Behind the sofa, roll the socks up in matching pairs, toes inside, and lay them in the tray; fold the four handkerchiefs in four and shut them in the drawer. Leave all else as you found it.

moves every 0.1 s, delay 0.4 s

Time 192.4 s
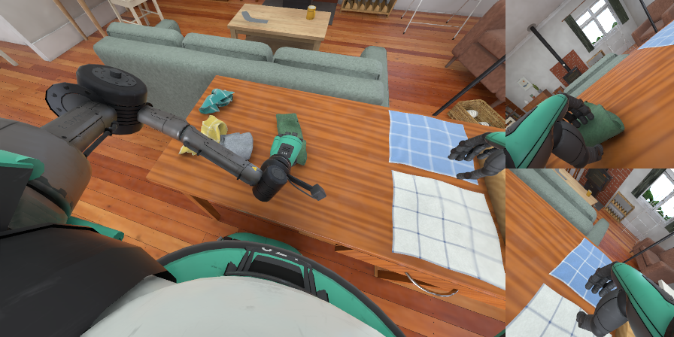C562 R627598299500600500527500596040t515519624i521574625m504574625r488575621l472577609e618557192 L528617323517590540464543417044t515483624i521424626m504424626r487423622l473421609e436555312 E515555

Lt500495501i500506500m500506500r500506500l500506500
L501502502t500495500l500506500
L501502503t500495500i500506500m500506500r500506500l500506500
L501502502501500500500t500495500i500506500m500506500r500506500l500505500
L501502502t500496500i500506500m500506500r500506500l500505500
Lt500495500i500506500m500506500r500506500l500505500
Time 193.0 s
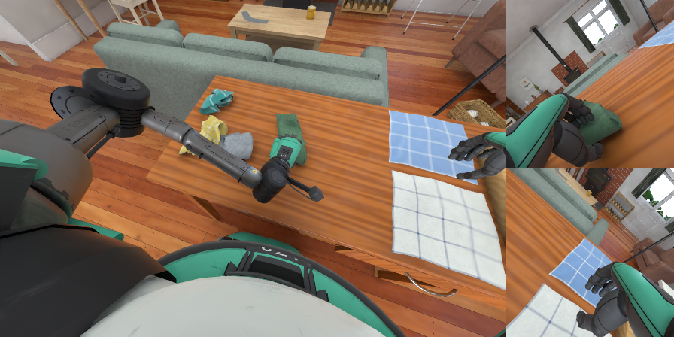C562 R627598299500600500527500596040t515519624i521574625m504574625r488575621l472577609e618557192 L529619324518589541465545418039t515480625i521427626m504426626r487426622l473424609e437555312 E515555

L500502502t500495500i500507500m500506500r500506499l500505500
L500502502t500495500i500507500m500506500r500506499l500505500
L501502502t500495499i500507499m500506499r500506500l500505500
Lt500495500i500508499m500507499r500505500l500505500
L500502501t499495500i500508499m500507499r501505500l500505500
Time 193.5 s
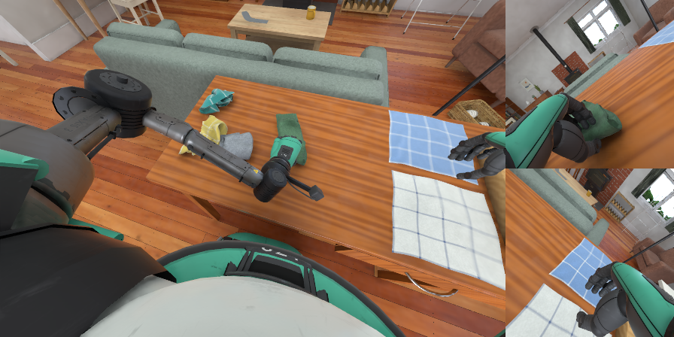C562 R627598299500600500527500596040t515519624i521574625m504574625r488575621l472577609e618557192 L529620325518589542465546418023t515473625i521435626m504435626r487435622l472433609e437556312 E515555

L500503501r501506500l500505500
L500503502t500493499i500507499m500506499r500506500l500505500
L500504502t500492499i500507499m500506499r500506500l500505500
L500504502t500496499i500507498m500502499r500507499l500505500
Lt500492498i499505498m501503499r500507499l500506500
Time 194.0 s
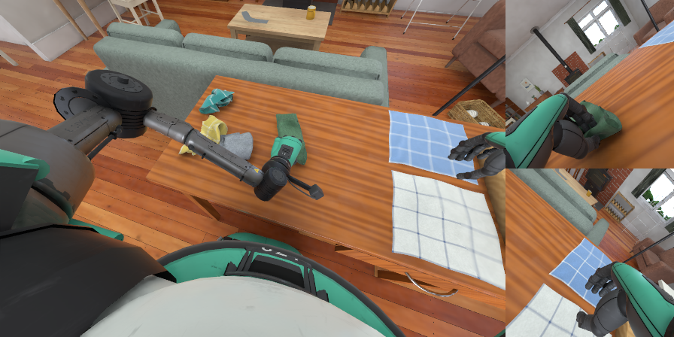C562 R627598299500600500527500596040t515519624i521574625m504574625r488575621l472577609e618557192 L529621326518589542465546419011t516468625i521442626m504441626r487442622l472440609e437556312 E515555

Lt501484495i499508497m501505498
Lt501478493i498511496m501507498
Lt501478492i498512495r501505498l501501500
Lm500506497
Lm500506497
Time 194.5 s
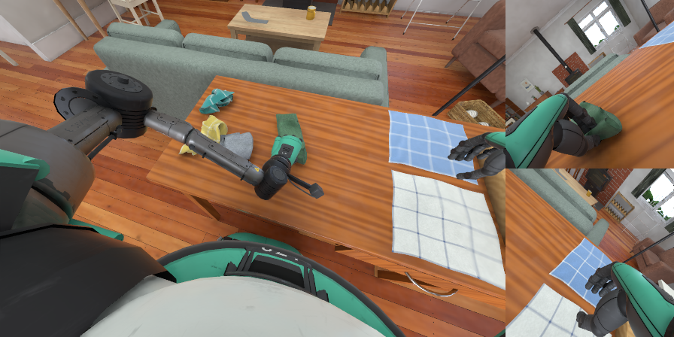C562 R627598299500600500527500596040t515519624i521574625m504574625r488575621l472577609e618557192 L530621327519589542465546419006t515467626i522448626m503445626r487449623l472447609e437556312 E515555

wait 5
L499500502493498503500
L499495503487497506500
L500492504484497507500e499485505
L500490504484498506500r501502499e500484505
L501489504485498506500e501485504
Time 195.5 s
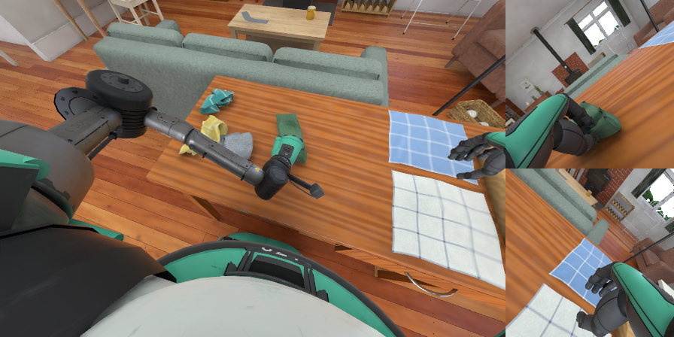C562 R627598299500600500527500596040t515519624i521574625m504574625r488575621l472577609e618557192 L530621327519589542464546419002t515464625i520447626m504446625r487452622l473451609e437556312 E515555

L501489504485497506500e502487503
L501489505485496505500
L501491506485495505500
L502490509485495505500
L502490510485495504500
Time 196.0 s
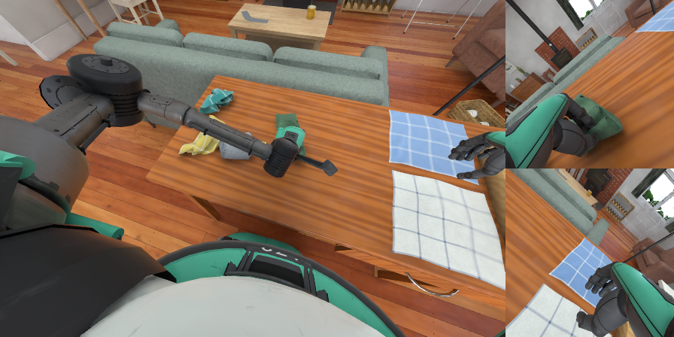C562 R627598299500600500527500596040t515519624i521574625m504574625r488575621l472577609e618557192 L529617327507598519465520408002t515464625i520447626m504447625r488454621l473451609e437550314 E515555

L502491511485494504500
L503492513485494504500
L503494514485494504500
L503496515486494504500
L503498517486493503500e515498501
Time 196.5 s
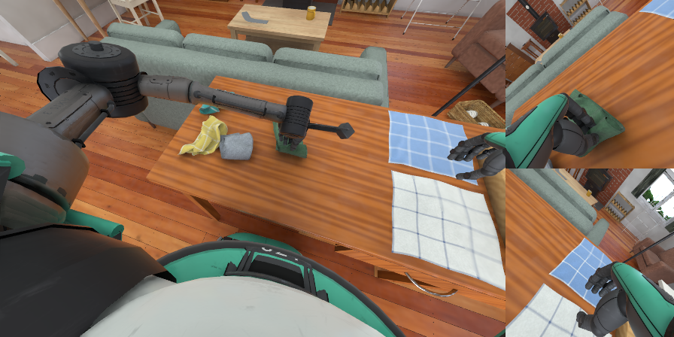C562 R627598299500600500527500596040t515519624i521574625m504574625r488575621l472577609e618557192 L530613330499600494472494404002t514464625i520447626m504447625r488455621l473451609e439546315 E515555

L502500519486492502500e516499501
L501500521486492502500
L500501523487492502500
L500501524488491501500
L499502523489491501500
